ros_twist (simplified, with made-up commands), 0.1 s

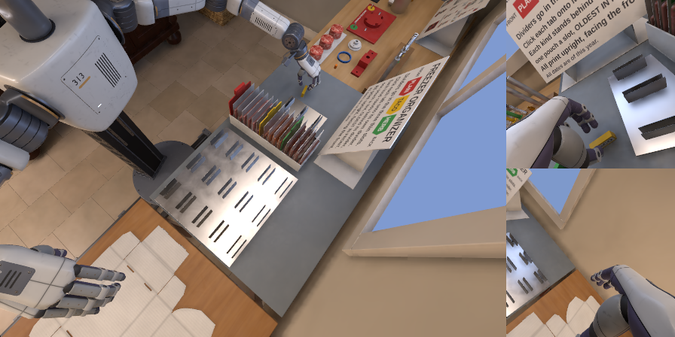R 450 -401 465, 0 0 -100, 100 0 0, 96, tips 15 -12 123, 21 106 124, 4 106 125, -13 107 122, -28 104 102. L 668 480 60, 0 0 -100, -100 9 0, 28, tips 15 -25 125, 24 -68 125, 6 -68 125, -10 -40 66, -21 -39 60. Base. Camera 707 -277 906, -12 33 -94, 93 37 1

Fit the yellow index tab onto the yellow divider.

right_twist: {linear: {x: 0.000, y: 0.000, z: 0.000}, angular: {x: 0.00, y: 0.00, z: 0.00}}
right_gripper: {position: 0.096}
right_thumb: {thumb_x: 0.000, thumb_y: 0.000, thumb_z: 0.000}
right_index: {index_x: 0.000, index_y: 0.000, index_z: 0.000}
right_middle: {middle_x: 0.000, middle_y: 0.000, middle_z: 0.000}
right_ring: {ring_x: 0.000, ring_y: 0.000, ring_z: 0.000}
right_little: {little_x: 0.000, little_y: 0.000, little_z: 0.000}
left_twist: {linear: {x: 0.000, y: 0.000, z: 0.000}, angular: {x: 0.00, y: 0.00, z: 0.00}}
left_gripper: {position: 0.028}
left_thumb: {thumb_x: 0.000, thumb_y: 0.000, thumb_z: 0.000}
left_index: {index_x: 0.000, index_y: 0.000, index_z: 0.000}
left_middle: {middle_x: 0.000, middle_y: 0.000, middle_z: 0.000}
left_ring: {ring_x: 0.000, ring_y: 0.000, ring_z: 0.000}
left_little: {little_x: 0.000, little_y: 0.000, little_z: 0.000}
cmd_vel: {linear: {x: 0.000, y: 0.000}, angular: {z: 0.00}}
